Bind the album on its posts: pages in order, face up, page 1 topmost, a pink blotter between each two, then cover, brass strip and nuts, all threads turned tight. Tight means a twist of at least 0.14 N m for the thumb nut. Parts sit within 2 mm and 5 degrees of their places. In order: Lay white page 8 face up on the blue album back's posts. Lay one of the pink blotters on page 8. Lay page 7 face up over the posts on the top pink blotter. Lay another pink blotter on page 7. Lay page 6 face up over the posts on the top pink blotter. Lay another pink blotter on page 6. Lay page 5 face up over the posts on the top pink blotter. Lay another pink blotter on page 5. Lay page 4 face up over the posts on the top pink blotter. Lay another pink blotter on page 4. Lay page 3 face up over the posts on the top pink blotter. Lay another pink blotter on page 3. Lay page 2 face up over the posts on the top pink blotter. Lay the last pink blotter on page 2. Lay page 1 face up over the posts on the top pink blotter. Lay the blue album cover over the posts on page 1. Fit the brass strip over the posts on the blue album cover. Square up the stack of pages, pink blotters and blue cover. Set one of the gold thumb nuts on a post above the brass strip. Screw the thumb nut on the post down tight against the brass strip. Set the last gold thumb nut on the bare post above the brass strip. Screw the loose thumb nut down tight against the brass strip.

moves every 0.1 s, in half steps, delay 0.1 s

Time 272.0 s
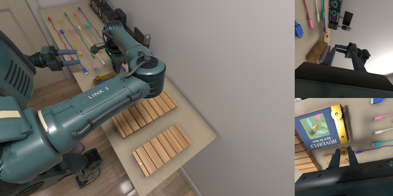C558 R479642371500600500443500582024e508570303 L436632377597497526496400505050e321596385

R495500497
R485500493
R479500489
R474500489
R472500488
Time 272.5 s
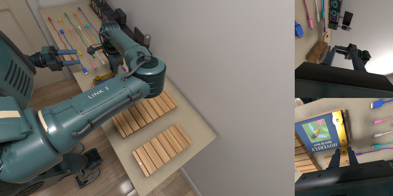C558 R475643369500600500443500582024e508569303 L436632377597497526496400505050e321596385

R474500489
R484502492
R493504496
R498506499
R500508500
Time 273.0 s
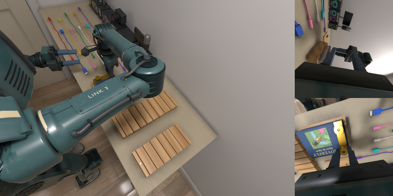C558 R471643367500600500443500582024e508569303 L436632377597497526496400505050e321596385

R500506500
R500504500
hold
hold
R500502500500500500510
R500502500500500500509
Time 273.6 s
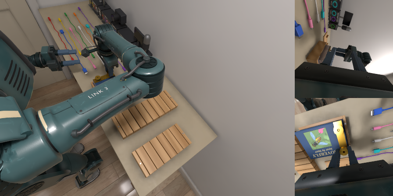C558 R471644367500600500443500582025e508570303 L436632377597497526496400505050e321596385

hold
hold
R500500500500486500500
R500500500500464500500
R498502499500444500500
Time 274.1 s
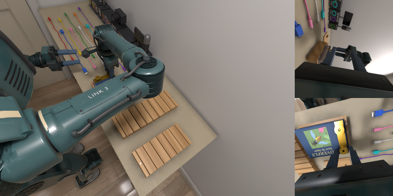C558 R471644367500600500437500578033e508570303 L436632377597497526496400505050e321596385

R498502499500432500500
R498502499500428500500
R500500500502428501500
R500500500502428501500
R500500500500426500500
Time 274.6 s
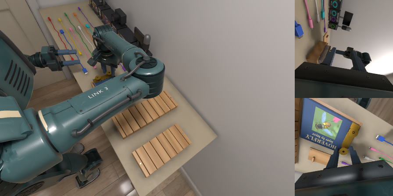C558 R471645367499600501403499524033e508570303 L436632377597497526496400505050e321596385

R500502500500430500500
R500502500500436500500
R500502500500468500489
R500500500500516500500e498494503
R500500500500558500500
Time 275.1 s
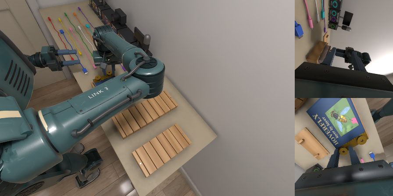C558 R471645367500600501403500478026e508570303 L436632377597497526496400505050e321596385

R498500499500588500500
R498500499500602500500
R498500499500606500495
R498500499500608500500
R500500500500608500500
